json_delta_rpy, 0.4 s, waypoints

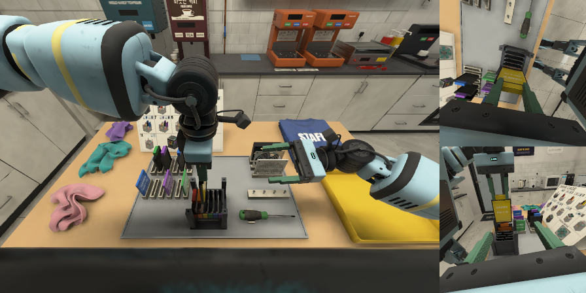R 380 -140 245, 2 99 -17, 98 1 17, 88. L 340 40 277, 0 2 -100, -100 0 0, 39. Base. Head 0 46. Camera 116 0 587, 69 0 -72, 0 -100 0

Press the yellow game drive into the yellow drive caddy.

{"right": {"position": {"x": 0.0, "y": 0.3, "z": 0.1}}, "left": {"position": {"x": -0.9, "y": -0.2, "z": -11.9}, "rotation": {"roll": 0.0, "pitch": -0.1, "yaw": 0.0}, "grip": 0.27}, "base": {"forward": -0.3, "left": -0.3, "turn_left": 0.0}, "head": {"pan": 0.1, "tilt": 0.0}}
